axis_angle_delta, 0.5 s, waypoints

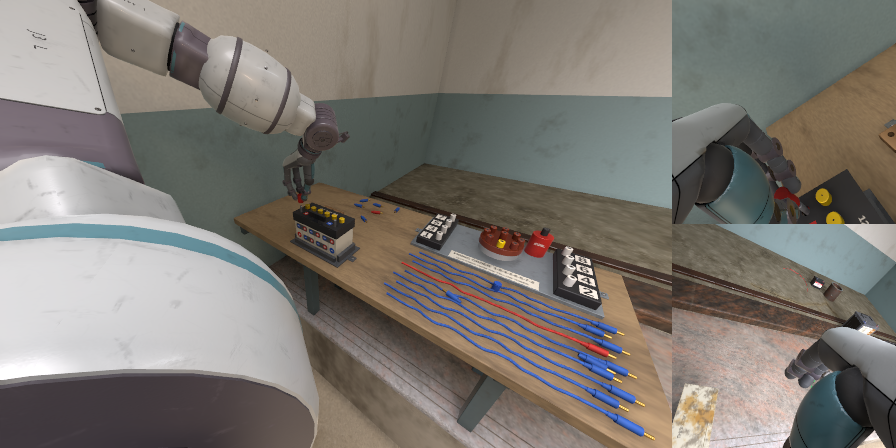R 805 -215 359, 0 0 -100, 100 -1 0, 119, tips 21 -14 152, 30 130 154, 6 130 155. L 321 777 191, -1 2 -100, 51 -86 -2, 6, tips 22 -44 153, 35 -68 155, 8 -72 154. Base. Head 70 31. Camera 193 85 497, 29 80 -52, 94 -34 0

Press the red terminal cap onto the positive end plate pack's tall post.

right position: 0.0 0.0 0.0
left position: -0.2 0.3 -0.3; rotation: 0.98 0.21 0.02 0.4; gripper: 0.0; thumb: 0.2 -1.8 -0.6; index: -0.3 0.9 -0.4; middle: 0.0 0.9 -0.4
base: 0.0 0.0 0.0
